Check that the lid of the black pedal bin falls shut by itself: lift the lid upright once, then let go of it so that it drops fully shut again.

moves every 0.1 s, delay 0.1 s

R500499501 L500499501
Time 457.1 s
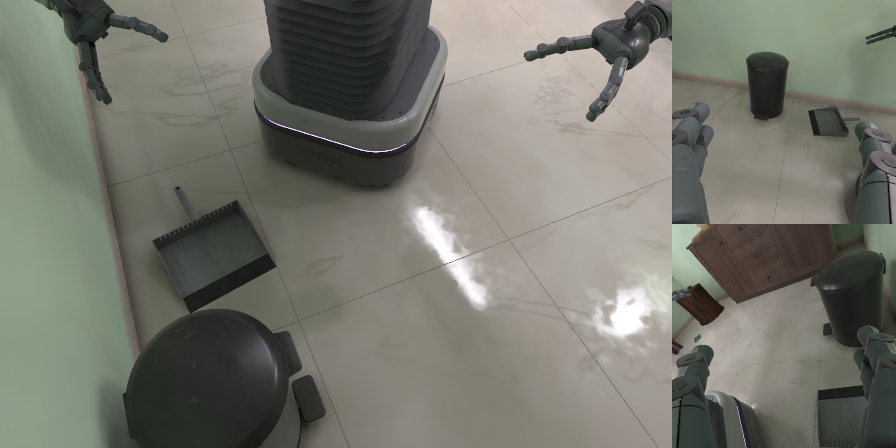C557 R407645428571533437429541442126t500425646i512574647m488574647e423627543 L593641415418531452448495585126t500575645i512426647m488426647e588605523

R500504501e490501506 L500503501
R500513501501500500500e476504515 L500511501501500500500e503505500
R500520502e468508520 L500517501e504510500
R500517501e468509518 L500516501e502513499
R500508500e470504515 L500510500499500500500e500511499
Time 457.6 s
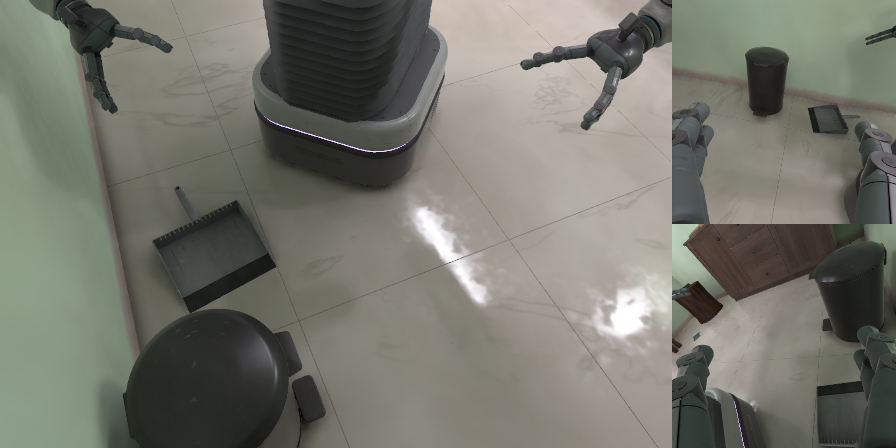C557 R407653429571534438429542443126t500425646i512574647m488574647e411630550 L593648416418532452448494585126t500575645i512426647m488426647e589609523

R500497499498500500500e475495511 L500501500e501505500
R500494500e486494505 L500497500499500500500e501500500
hold
hold
hold
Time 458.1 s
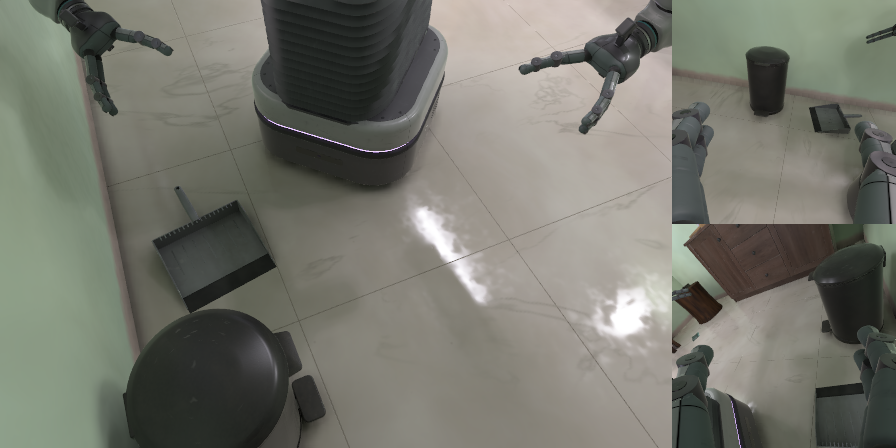C557 R407652428570533437429541442126t500425646i512574647m488574647e405628554 L593648415418531452448495585126t500575645i512426647m488426647e590610523

L491503491498501498500t500497500i500504500m500504500
L481507481496502496500t500491500i500509500m500509500
L470511472494503494500t500488500i500512500m500512500
L465514467493504492500t500489500i500511500m500511500
R500499501 L462516463492504491500t500492500i500511500m500511500
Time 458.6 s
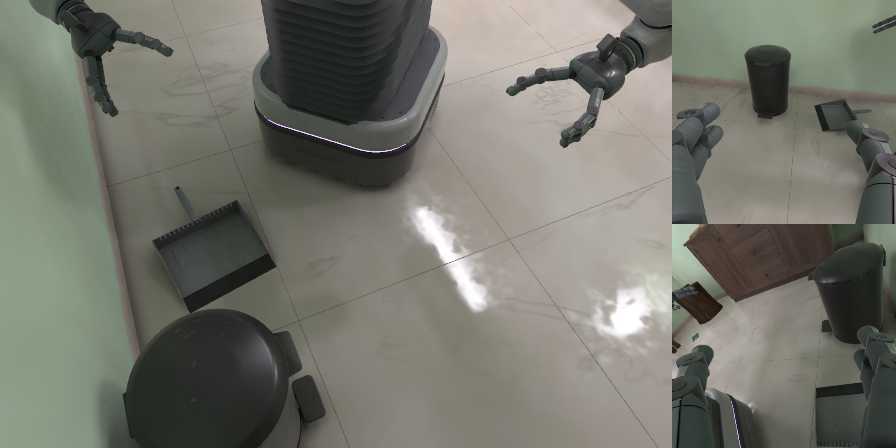C557 R407652428571533437429541442126t500425646i512574647m488574647e405628553 L581653404418534453452506588108t500563646i512438647m488438647e589615517

L462515463491504491500t500494500i500511500m500511500
L461515463491504491500t500495500i500511500m500511500
L461515464491504491500t500494500i500511500m500511500
L462515464491504490500t500493500i500511500m500511500
L462515464491504490500t500492500i500511500m500511500
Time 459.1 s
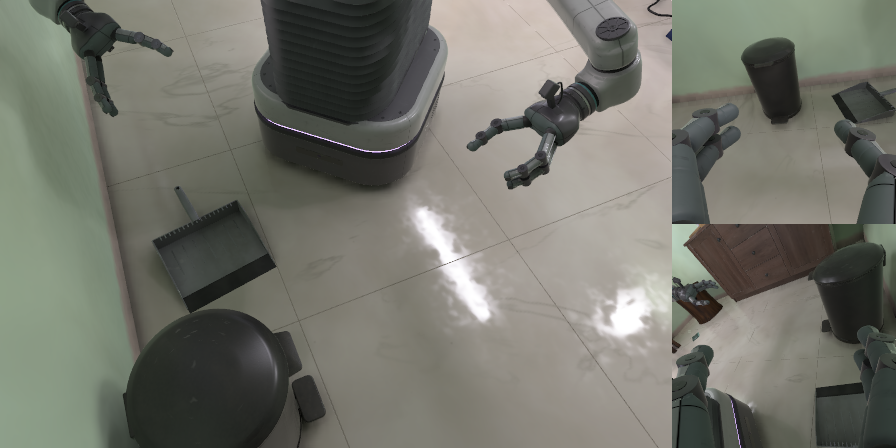C557 R407652428571533437429541442126t500425646i512574647m488574647e405628553 L561662385421540454462527588082t500554646i512455647m488455647e587624505

L461515464491504490500t500491500i500510500m500510500
L461515465491504490500t500491500i500505500m500505500
L462515465490505489500t500491500i500504500m500504500e490516468
L462515465489505489500t500492500i500502500m500502500e487515467
L460515465489505488500t500499499i500504499m500504499e486514465
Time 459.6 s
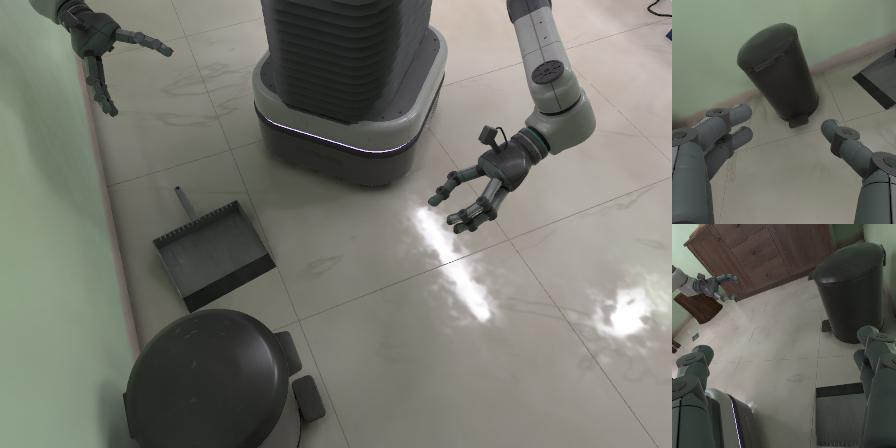C557 R406652428571533437429541442126t500425646i512574647m488574647e405628554 L541671365424546453477549584060t500541646i512464647m488464647e583632488

L460514465489505488500t500490498i500510498m500510498e485512465
L461515466489505488500t500499500i500501500m500501500e484511465
L460515466488506487500t500498500i500497500m500497500e481510464
L462514468488506486500i500495501m500495501
L463513469487506487500
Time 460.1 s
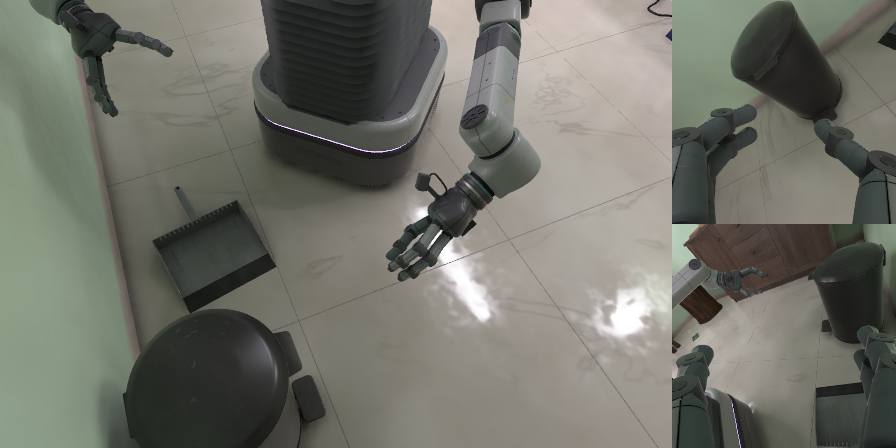C557 R406653428571533437429541442126t500425646i512574647m488574647e405628554 L520680346431553451500568573054t500537645i512466646m488466646e575638470

L465512472487505487500
L467512475488505487500
L468511476488506487500
L469510477487506486500
L472509481487506487500
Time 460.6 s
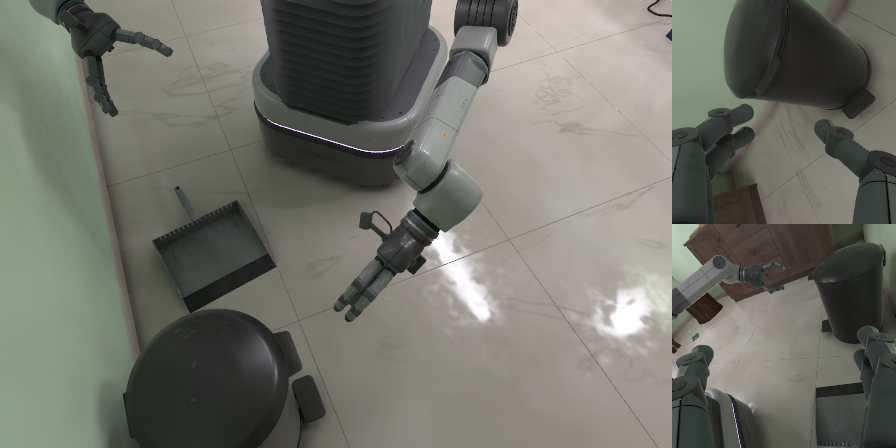C557 R406653428571533437429541442126t500425646i512574647m488574647e405628554 L502687332438557445525580554055t500537645i512465647m488465647e564639456

L473508483487506487500
L476508484487506487500
L477507487488506487500
L481505490489505488500
L485503493491504490500
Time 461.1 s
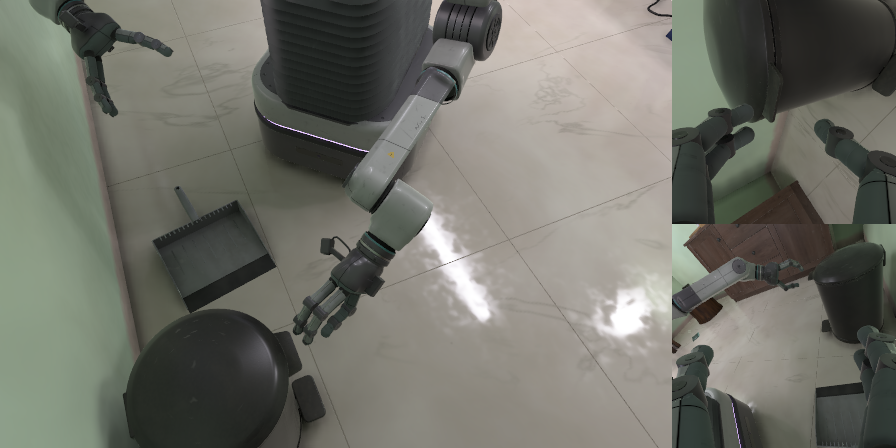C557 R406653428571533437429541442126t500425646i512574647m488574647e405628554 L489692324445558439550581532055t500537645i512465647m488465647e555638447

L490502496493503493500
L494501498495502495500
hold
hold
hold
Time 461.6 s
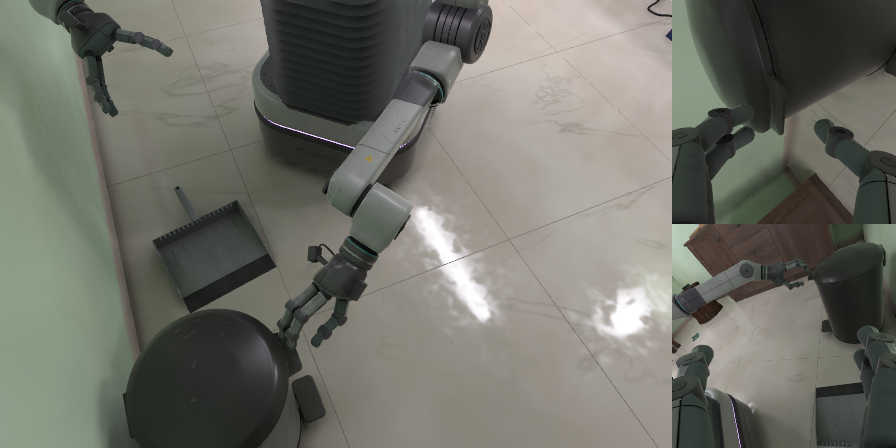C557 R406653428571533437429541442126t500425646i512574647m488574647e405628554 L486693322448557437557579524055t500537645i512465647m488465647e552638446

hold
hold
L501497501
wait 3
L492498499499500502500
L484498498499500503500
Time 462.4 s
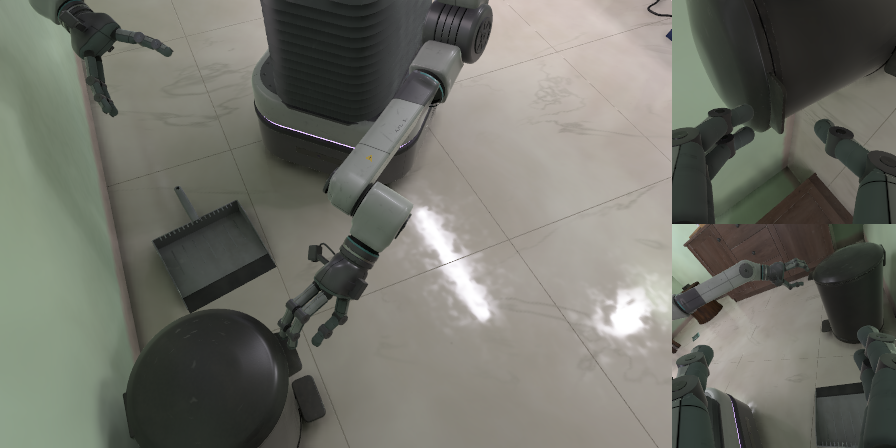C557 R406652428571533437429541442126t500425646i512574647m488574647e405628554 L485692322447556436556579524055t500537645i512465647m488465647e551638446

L480498496
L482498494499500501500
L486497494
L491496496
L496491498e492498497
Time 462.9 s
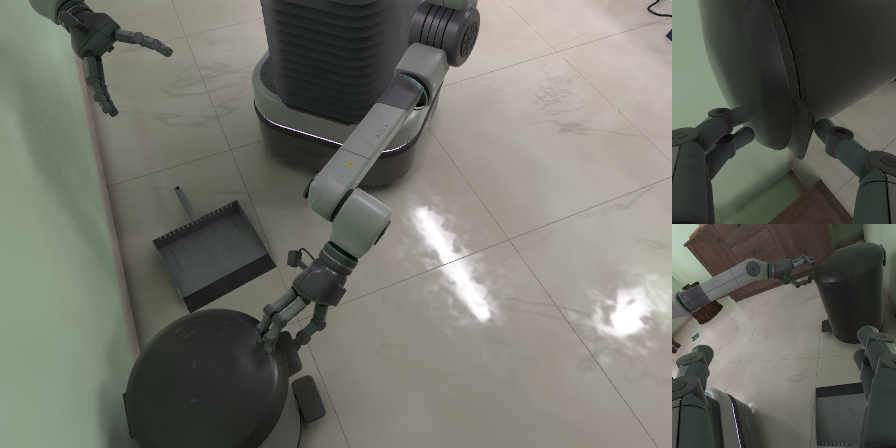C557 R406653428571533437429541442126t500425646i512574647m488574647e405628554 L477692319446555436554581523055t500537645i512465647m488465647e545637443

L499485500e495499500
L500476501e498500502
L499468500e499501501
L497460499e498500499
L495454498t500498500e495499497
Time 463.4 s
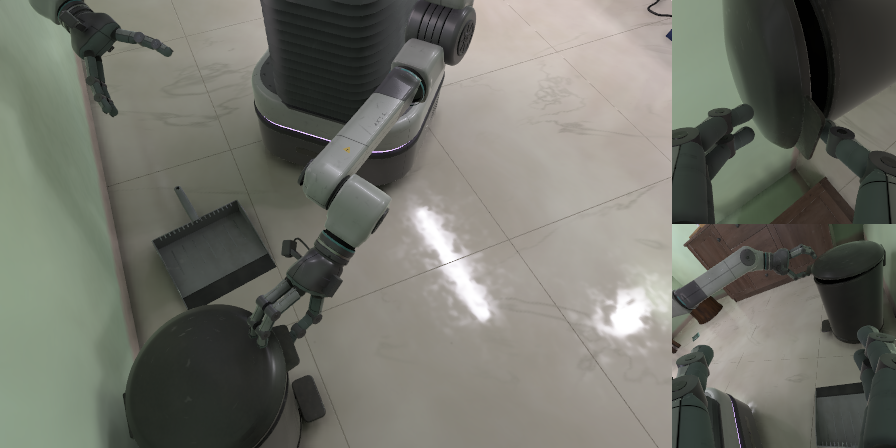C557 R406653428571533437429541442126t500425646i512574647m488574647e405628554 L476679319446555436554581523056t500538645i512465647m488465647e544637445

L491451496500500500500
L487452494501500499500
L482454493
L479455492t500497500
L477458491
